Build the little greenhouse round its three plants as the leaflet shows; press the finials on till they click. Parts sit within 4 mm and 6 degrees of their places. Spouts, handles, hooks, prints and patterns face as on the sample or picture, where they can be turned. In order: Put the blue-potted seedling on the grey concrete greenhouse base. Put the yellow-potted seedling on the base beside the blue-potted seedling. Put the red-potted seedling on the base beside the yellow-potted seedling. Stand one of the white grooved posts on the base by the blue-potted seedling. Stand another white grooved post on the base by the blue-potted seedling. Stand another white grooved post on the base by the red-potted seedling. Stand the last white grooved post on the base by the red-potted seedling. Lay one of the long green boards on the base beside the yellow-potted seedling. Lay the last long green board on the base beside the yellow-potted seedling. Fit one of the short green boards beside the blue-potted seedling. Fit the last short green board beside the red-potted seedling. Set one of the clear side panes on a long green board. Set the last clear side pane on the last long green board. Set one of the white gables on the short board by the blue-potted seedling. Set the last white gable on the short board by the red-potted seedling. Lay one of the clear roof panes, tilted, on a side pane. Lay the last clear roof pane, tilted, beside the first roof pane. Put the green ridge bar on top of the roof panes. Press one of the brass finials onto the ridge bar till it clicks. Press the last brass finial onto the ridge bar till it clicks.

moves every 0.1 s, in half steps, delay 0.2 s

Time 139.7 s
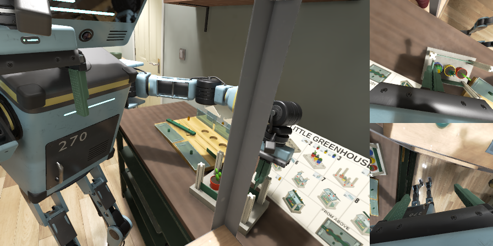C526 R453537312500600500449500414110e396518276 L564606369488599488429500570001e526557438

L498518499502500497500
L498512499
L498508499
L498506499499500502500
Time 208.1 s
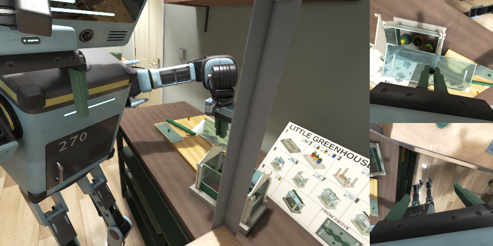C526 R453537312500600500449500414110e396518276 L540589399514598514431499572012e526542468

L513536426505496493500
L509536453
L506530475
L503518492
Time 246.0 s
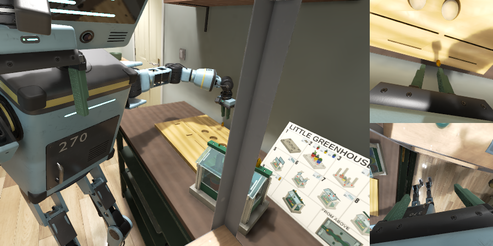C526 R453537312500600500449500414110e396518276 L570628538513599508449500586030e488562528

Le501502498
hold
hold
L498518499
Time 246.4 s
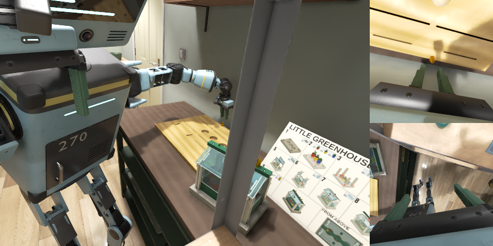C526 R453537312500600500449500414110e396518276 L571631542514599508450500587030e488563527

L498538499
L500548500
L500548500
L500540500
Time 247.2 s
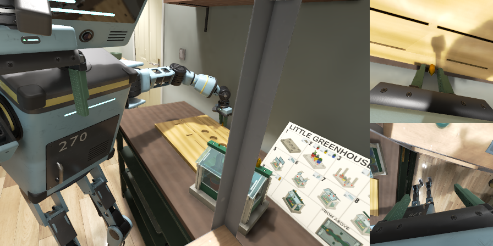C526 R453537312500600500449500414110e396518276 L570644542514599508450500587030e492563525

L498500499500500500470
hold
hold
hold
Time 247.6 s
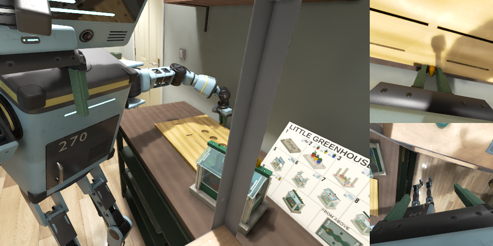C526 R453537312500600500449500414110e396518276 L570644542514599508450500587016e492563525

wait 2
L499480494
L496462485
L489452460500506500500
L483450434500514500500
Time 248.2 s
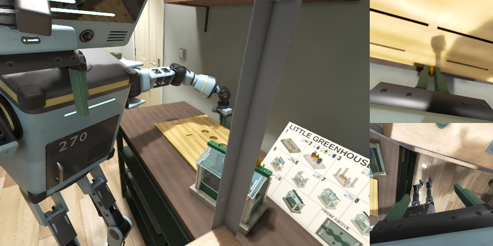C526 R453537312500600500449500414110e396518276 L570641541514599508450500587015e489563527

L482450416500518500500
L479454409502522501500e477506511
L477458405499524502500e484506506
L477460405499526502500e490502503
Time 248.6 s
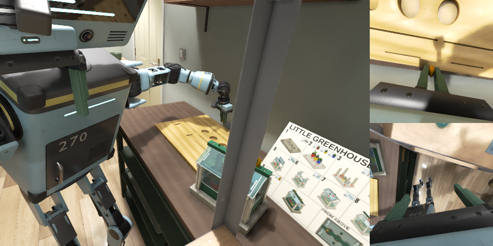C526 R453537312500600500449500414110e396518276 L567631526515599507459500591015e483563530

L478460403500528500500
L476466402500530500500
L476466402499530502500
L476464402499532502500
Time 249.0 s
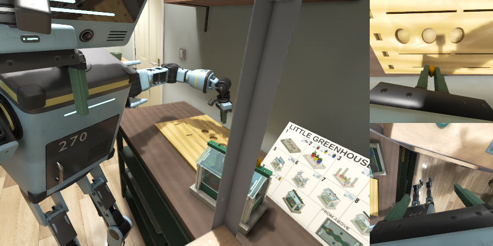C526 R453537312500600500449500414110e396518276 L562622505516599505478499598015e482563531

L476464402500532500500
L476464402500532500500
L476464402499532502500
L476464402499534502500
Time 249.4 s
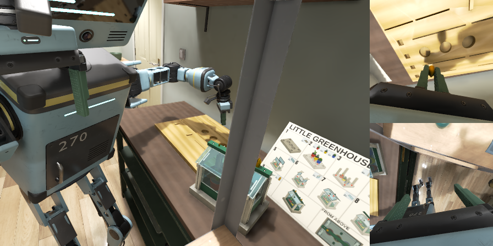C526 R453537312500600500449500414110e396518276 L557614484517599501502499600015e487561528

L476464402500534500500
L476464402500532500500
L476464402500532500500e548478463
L476466402500532500500e549472459
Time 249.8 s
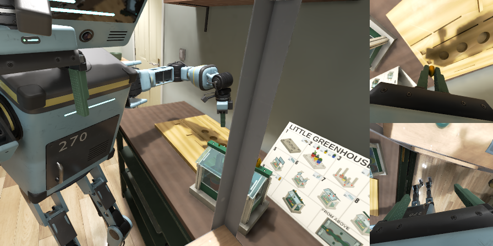C526 R453537312500600500449500414110e396518276 L552607462516599497526499596015e496559522

L476466402498530499500e551468453
L476466402499530502500
L478462403499528502500
L475464404500526500500
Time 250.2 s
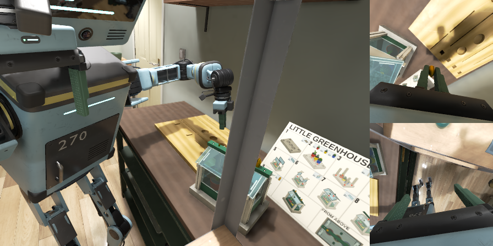C526 R453537312500600500449500414110e396518276 L547599441514599493548499588015e507552512

L475470404500524500500
L477470405500522500500e541468429
L479476412498518499500e533470430
L481482423498514499500e524476439
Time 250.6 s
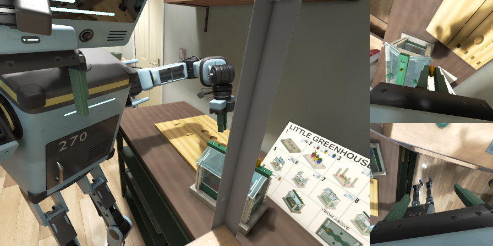C526 R453537312500600500449500414110e396518276 L542592420512599490564500577015e517546497

L487492446e517486456
L491500464
hold
L500502497
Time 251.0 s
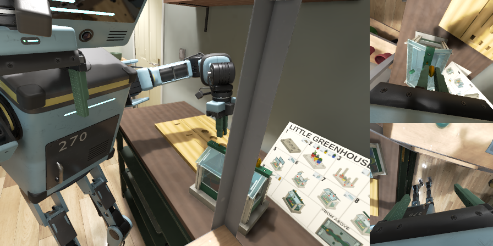C526 R453537312500600500449500414110e396518276 L539589405512599489570500571015e521542486

L500500500
hold
L500502500
L499518502
L497532500499500502500
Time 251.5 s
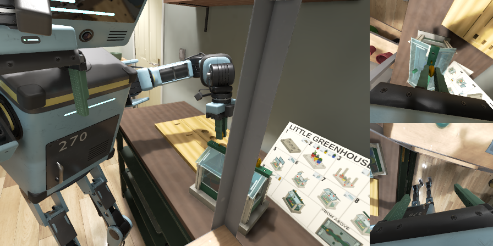C526 R453537312500600500449500414110e396518276 L539589404512599489570500571015e521542486

L498528499
L500516500
L500510500
L498510499
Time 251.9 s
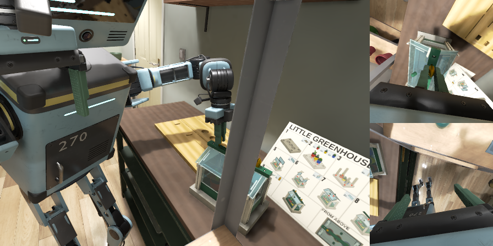C526 R453537312500600500449500414110e396518276 L539594404511599488570501572015e521545486

L498510499
L500508500
hold
hold
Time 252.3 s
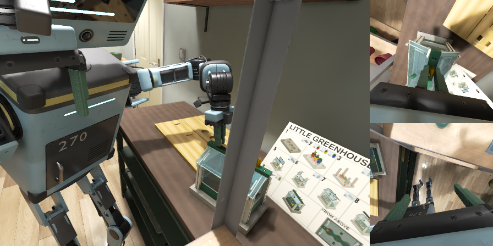C526 R453537312500600500449500414110e396518276 L538596404511599488570501571015e521546486

L500504500
L501508498
L501512498
L500516500502500501500
